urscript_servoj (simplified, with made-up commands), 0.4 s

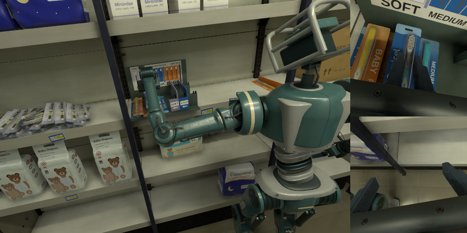R joints -55 17 27 122 63 -45 131, 223 -356 792, 60 23 -77, 35 -94 0, 110. L joints 143 104 -102 96 -98 84 -1, 394 613 1225, 71 10 -70, 14 -99 0, 17. Torso joints 452. Base. Camera -589 492 1595, 88 -1 -48, -6 -99 -9
right: servoj([-0.9544, 0.2982, 0.4784, 2.1340, 1.1039, -0.7781, 2.2824])
right: rq_move(0)
left: servoj([2.4913, 1.8087, -1.7886, 1.6803, -1.7133, 1.4705, -0.0100])
left: rq_move(216)
set_torso([0.452])
set_base([0.000, 0.000, 0.0000])

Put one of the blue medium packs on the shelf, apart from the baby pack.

left: servoj([2.4820, 1.6688, -1.6780, 1.8155, -1.6810, 1.6010, 0.2474])
left: rq_move(221)
set_base([0.000, 0.000, -0.0001])
